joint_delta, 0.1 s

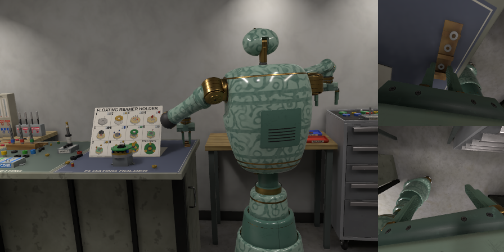R joints 92 -13 75 117 38 132 27, 320 -477 224, 0 0 -100, 0 -100 0, 110. L joints 50 45 -47 87 99 -118 -120, 497 333 20, -1 0 -100, -14 -99 0, 26. Torso joints 383. Base. Camera -1421 539 511, 97 -12 -20, -13 -99 -6

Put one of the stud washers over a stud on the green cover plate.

L493496502493486511489500 B500500500
